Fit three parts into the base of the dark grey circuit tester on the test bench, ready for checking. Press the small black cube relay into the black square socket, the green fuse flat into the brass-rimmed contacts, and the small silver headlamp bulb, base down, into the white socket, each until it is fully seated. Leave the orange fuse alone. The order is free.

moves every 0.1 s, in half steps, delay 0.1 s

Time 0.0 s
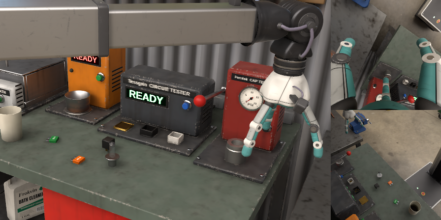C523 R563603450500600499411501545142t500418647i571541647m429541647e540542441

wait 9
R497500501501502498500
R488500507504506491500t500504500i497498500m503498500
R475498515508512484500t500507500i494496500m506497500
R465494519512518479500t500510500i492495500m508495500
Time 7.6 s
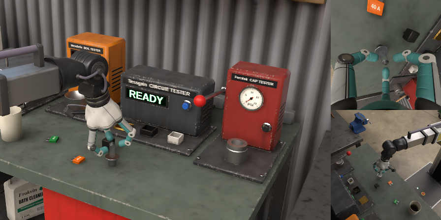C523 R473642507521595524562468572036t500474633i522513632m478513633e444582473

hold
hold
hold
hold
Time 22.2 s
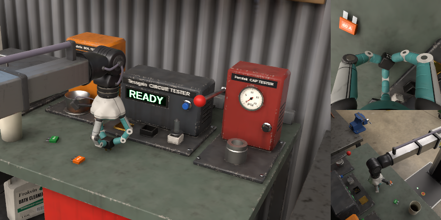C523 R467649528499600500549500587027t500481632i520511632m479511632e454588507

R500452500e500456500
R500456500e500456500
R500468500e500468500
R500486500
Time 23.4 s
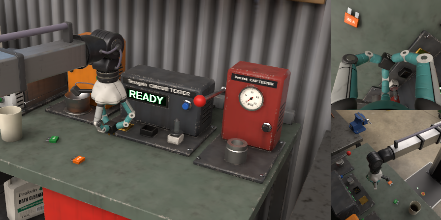C523 R469638530506599508549490587027t500481632i520511632m479511632e453577505

R536486526527498480500
R547484536525498481500
R562490547
R570500553499498497500t500501499
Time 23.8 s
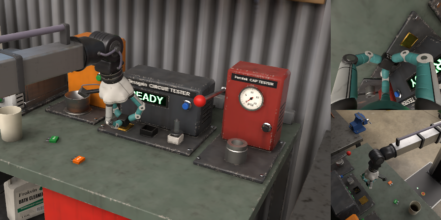C523 R478635537519595526545468583027t500481632i520511632m479511632e452577500

R563512550485498508500
R548516538477498516500
R539512530473500520500
R533508524473500520500
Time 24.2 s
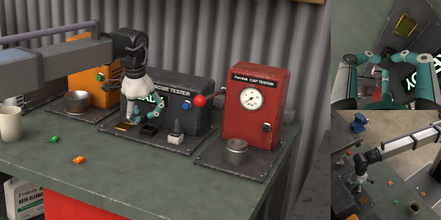C523 R491638547512598515546482587027t500481632i520511632m479511632e467577515

R524506520479500517500
R514502513485500513500
R506500505i493498496m508498496
Rt500501500
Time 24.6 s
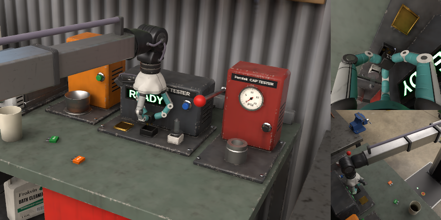C523 R495639550500600501547499588027t500481632i520511632m479511632e480577529

hold
hold
hold
R500506500
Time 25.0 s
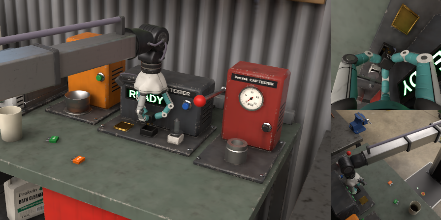C523 R495638550500600500547500588027t500481632i520511632m479511632e481577529

R500518500e501518503
R500532500e501532503
R500540500e501540503
R500538500e501538503
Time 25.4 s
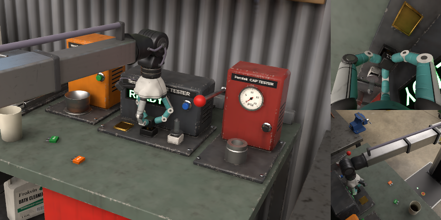C523 R495643550500600500547499588027t500481632i520511632m479511632e481581529

R500522500e501522503
Rm508499497
hold
hold
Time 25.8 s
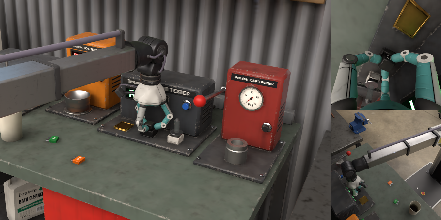C523 R495647550500600501547499588027t500481632i520511632m479510631e481586529

Ri493499497m507499497
Ri497499499m504500499
Rt500499500i500499500m501500500
Ri501500500m499500500
Rt500499500i501501500m499501500
Rt500499500m498501500
Rt500498500i502502500
Rt500492500i505504500m494504500
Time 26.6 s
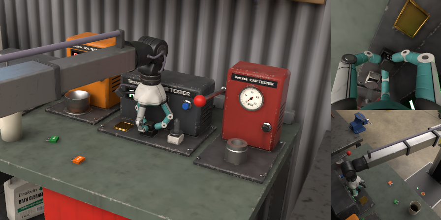C523 R495647550500600500547499588029t500480631i521511632m478511631e481586529

Rt500491501i507505501m493505501
Ri506505501m493506501
Ri505504502m495505502
Rm499502501
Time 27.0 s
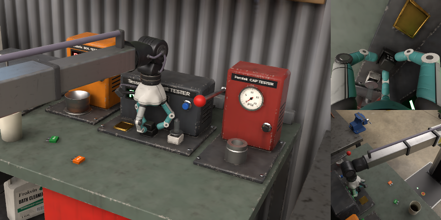C523 R495647550500600501547499588045t500471632i527515632m472516632e481586529

Rm503499500
Rm504497500
hold
hold
R499496502i503502502
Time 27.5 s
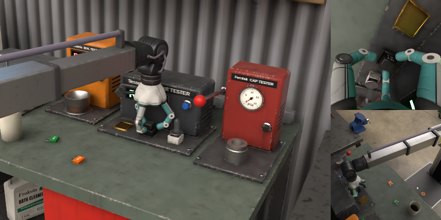C523 R495647550500600501547499588044t500471632i527516632m474515633e481586529

R499482502e500482504
R500468500e501468503
R501462498i497499500e501464503
R500474500i496498499e501474503
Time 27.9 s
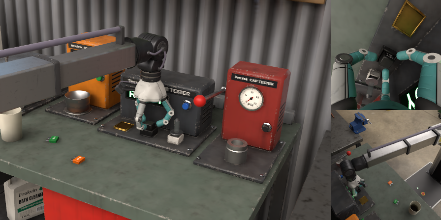C523 R495644550500600501547499588046t500471632i530517634m474515633e481582529

R500490500
Ri498498499
hold
hold
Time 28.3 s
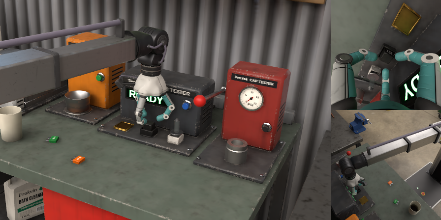C523 R495640550500600500547499588043t500471632i526516633m474514633e481579529

R484498497507496494500t500499500
R466496493517494488500
R449492487524492482500
R442490486525490479500
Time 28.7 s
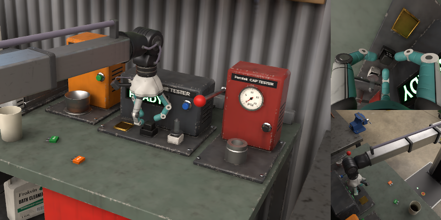C523 R492640550504600506545493589043t500470632i526515632m474515633e475579525

R432486485525490479500
R418484486524488482500
R408488483514486489500
R404494483507484494500
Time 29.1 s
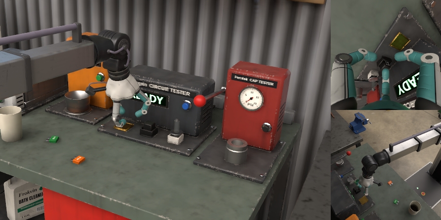C523 R480638547516596523537472589043t500470632i526515632m474515633e454579510

R404498483501484498500
R402500482498484499500
R401504484495484502500
R403506485491484505500
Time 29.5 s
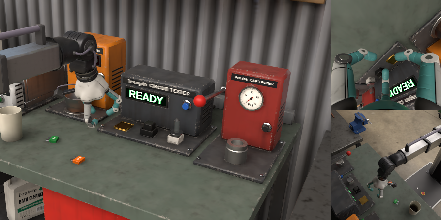C523 R456637543517594529523467592043t500470632i526515632m474514633e434579503

R413512488482484509500
R421514489474486512500
R433514492469488514500
R442510492469490514500
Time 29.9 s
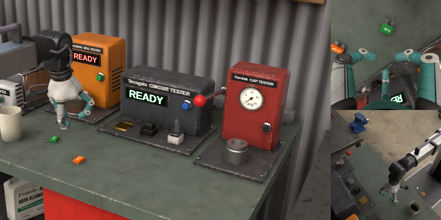C523 R437639540509598519514480597043t500470632i526515632m474514633e422579505

R456504495475492510500
R470502497483496508500
R486500498491498505500
R496500500
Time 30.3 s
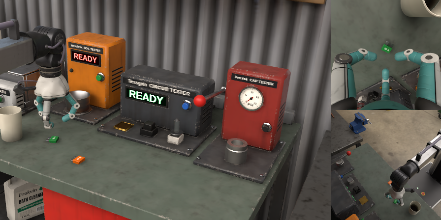C523 R426640538501600501509499600043t500470632i526515632m474514633e418579514

R500500500499500502500
R500500500
hold
hold
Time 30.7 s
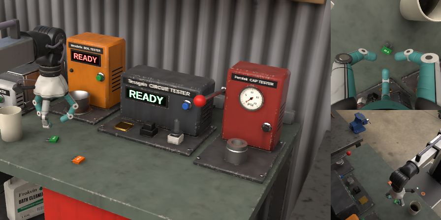C523 R426640538500600500509500600043t500470632i526515632m474514633e418579515

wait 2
R500510500e499510502
R500528500e499528502
R500544500e499540502
R500552500e500546500
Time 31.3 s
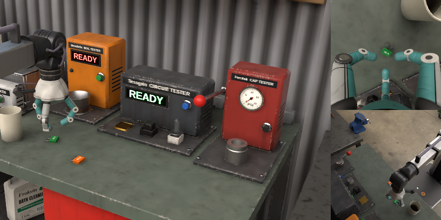C523 R426644538500600500509500600043t500470632i526515632m474514633e418581515

R500552500e499544502
R500546500e499544502
R500534500e499534502
hold
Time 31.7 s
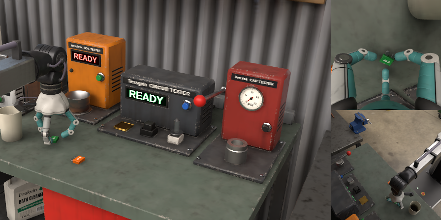C523 R426654538500600500509500600043t500470632i526515632m474514633e418591515

hold
hold
hold
Rt500502500m501500500
Rt500505500i496498500m504498500
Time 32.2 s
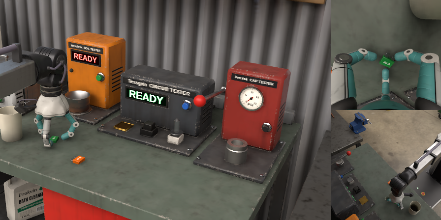C523 R426655538500600500509500600043t500470632i526515632m474514633e418593515

Rt500506500m505498500
Ri496498500m505497500
Rt500503500i496498500m505497500
Rt500503500i496498500m505497500
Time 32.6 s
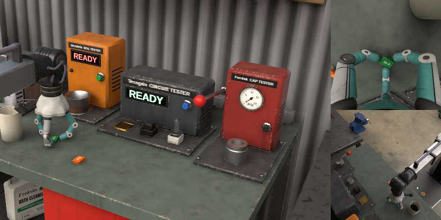C523 R426655538500600500509500600033t500476632i522513632m479512633e418593515

Ri496498500m505497500
Rt500503500i496498500m505497500
Rt500503500i496497500m505497500
Rt500504500i501500500m500500499
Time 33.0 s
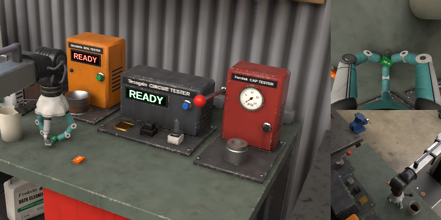C523 R426655538500600500509500600024t500479632i518510633m484509633e418593515

Rt500499500i499500500m502500499
Rt500501499i496498498m505498497
Rt500502498i493497496m507496496
Ri494497497
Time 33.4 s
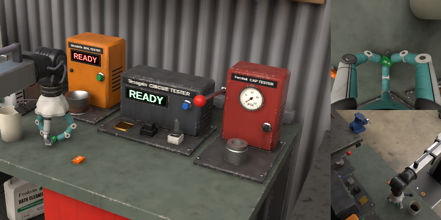C523 R426655538500600500509500600023t500480632i519510633m484508633e418593515

Rm506498497
hold
Ri494498497
hold
R500494500e499494502
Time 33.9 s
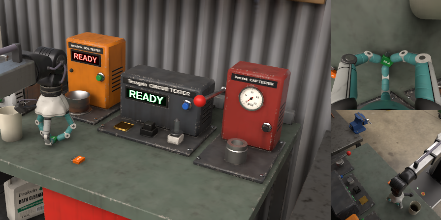C523 R426655538500600500509500600022t500481632i518509633m484508633e418593515

R500478500e499478502
R500462500e499464502
R500456500e500456500
R500460500e500462500
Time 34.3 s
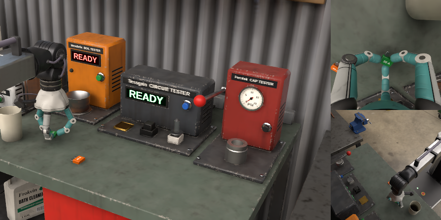C523 R426649538500600500509500600022t500481632i518509633m484508633e418589515

R500474500e500474500
hold
hold
hold
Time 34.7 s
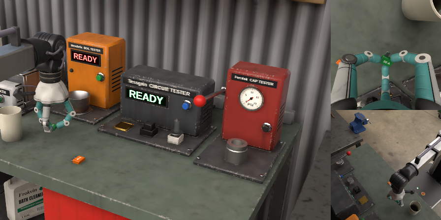C523 R426645538500600500509500600022t500481632i518509633m485508633e418583515

hold
R515500505509502495500
R530498512520506492500
R541496515525510490500t500501499i494499497m507498496
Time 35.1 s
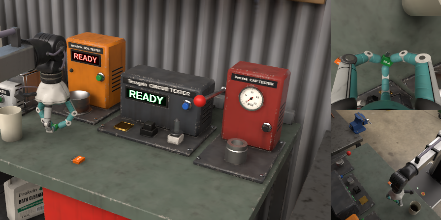C523 R428645539502600504510496599022t500481632i518509633m485508633e418583514

R549492519527512489500
R559488521529514490500t500501500
R565486526529516490500
R576488532521518492500
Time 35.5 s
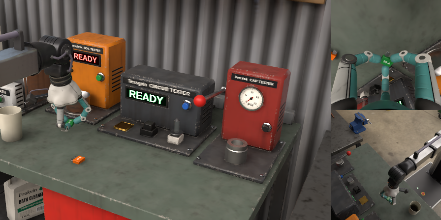C523 R439643544510597524518475595022t500480632i518509632m484508633e422583507

R585492536512518497500
R589500540501518503500
R588506539492518507500
R578512537483518512500
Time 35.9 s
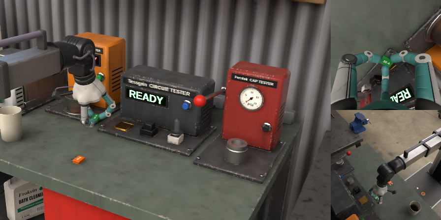C523 R458642552515595528531469590022t500480632i518509633m484508633e435584511

R565512531475516515500
R556510527473512516500
R549508523474510517500
R536504517478508514500
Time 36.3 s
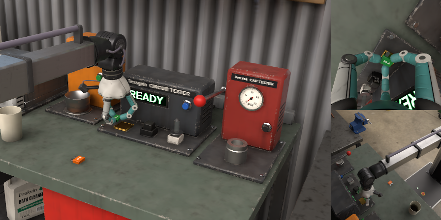C523 R471644558506599510543489590022t500480632i518509633m484508633e454583528

R525502512484506510500
R513500506491502505500
hold
Rm508499496
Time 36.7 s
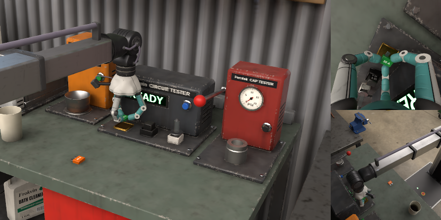C523 R476645560500600500546500589022t500480632i518509633m484508633e464583538

hold
hold
R500506500
R500516500e501518498
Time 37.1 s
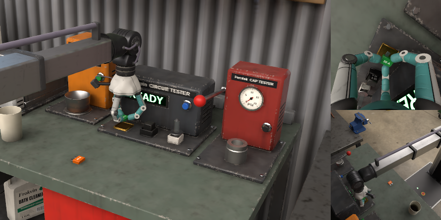C523 R476645560500600500546500589022t500480632i519510633m485508633e464583538

R500528500e501528498
R500532500e500532500
R500522500e500522500
hold
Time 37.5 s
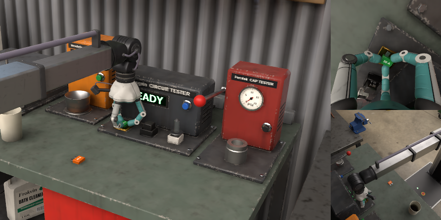C523 R476651560500600500546500589022t500480632i519510633m485508633e464588538

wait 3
Ri496500499m504499499
Rt500500499i499500500m501500500
Rt500499500i501500500m499500500
Ri501501500m499501500
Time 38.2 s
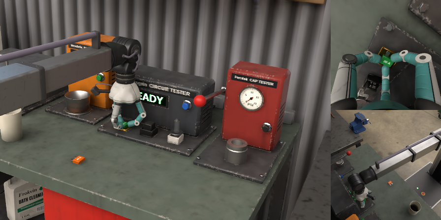C523 R476651560500600500546500589023t500480632i519509633m485508632e464589538

Rt500498500i502501500
Rm498501500
Rt500494500i505503500m494503500
Rt500493501i508506501m489507501
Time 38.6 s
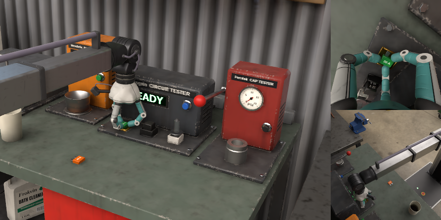C523 R476651560500600500546500589025t500479632i520510632m484508632e464589538

Ri508506501m489507501
Ri507506501m491506501
Rt500498501m494504501
Rm496503501
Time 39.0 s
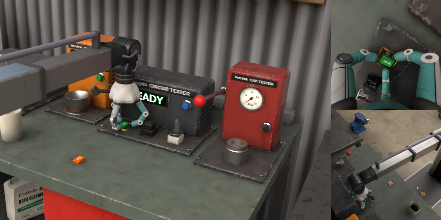C523 R475651560500600500546500589042t500473632i526515632m474515632e464589538

Rt500498501m502499500
Rt500499500i498499501m504498500
Rt500501500i498499500m503498499
Rt500504499i495497499m504497498
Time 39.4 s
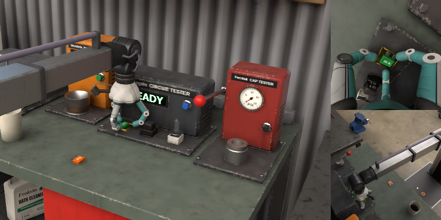C523 R475651560500600500546500589045t500471632i528516632m473516633e464589538

Rt500505499m504498498
R502496501i496498499
R502482501m504498499e502482501
R501466503t500499500i501501502m500500502e502466501
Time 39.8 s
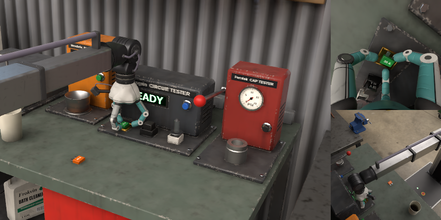C523 R476651560500600500546500589038t500473633i523514631m476514631e464589538

R500452500i502501502m499501502e500458500
R498446499e500456500
R500448500e500456500
R500454500e500456500
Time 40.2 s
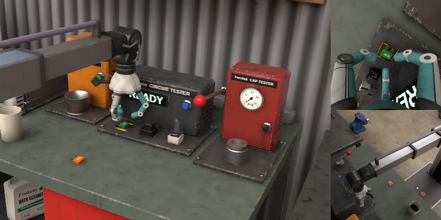C523 R476642560500600500546500589039t500472633i524514633m476514633e464581538

R500470500e500470500
hold
hold
hold
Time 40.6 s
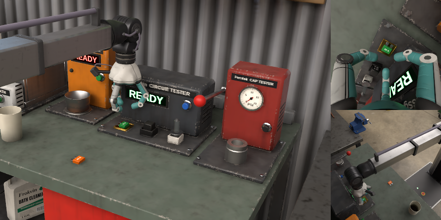C523 R476636560500600500546500589040t500472633i524514633m476514633e464574538

hold
R492500483510500494500t500499500i501500500m499500500
R481498465521502488500t500496500i503502500m497502500
R470492446528502482500
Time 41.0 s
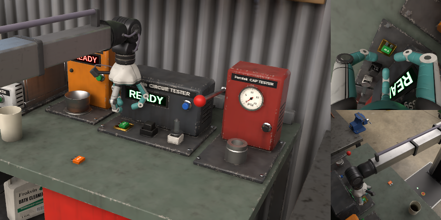C523 R475636559502600502546497589040t500472633i524514633m476514633e462574536

R466488435531500481500i502501500
R458488420526500483500
R453488412517500488500m499500500
R462492427511500492500
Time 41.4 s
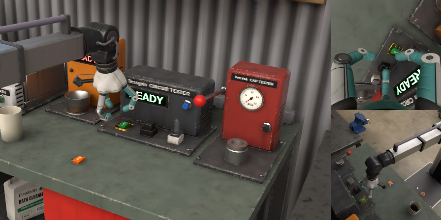C523 R468634546514596522545474585046t500468633i527516633m473516633e447574510

R475494450509500495500
R489496477
R496500494501500498500
hold
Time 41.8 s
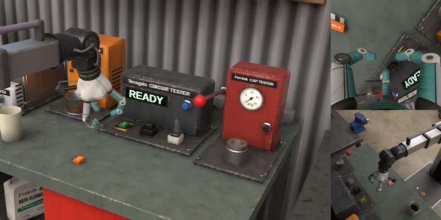C523 R462632534518594529544466583047t500468633i527516633m473516633e439574495

hold
R500500500
hold
hold
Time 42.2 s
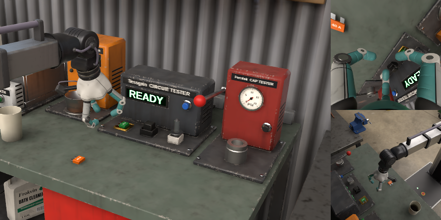C523 R462632534519594529543466583047t500468633i527516633m473516633e439574495

hold
hold
hold
hold
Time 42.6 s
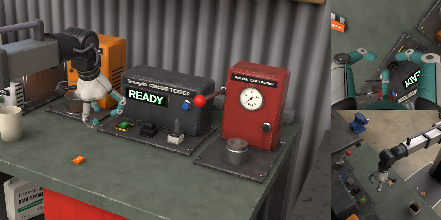C523 R462632534519594529543466583047t500468633i527516633m473516633e439574495

hold
hold
hold
hold
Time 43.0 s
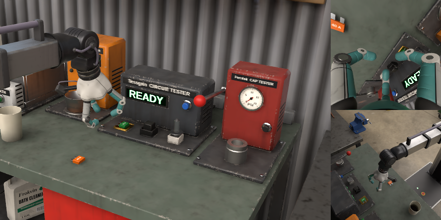C523 R462632534519594529543466583047t500468633i527516633m473516633e439574495

done
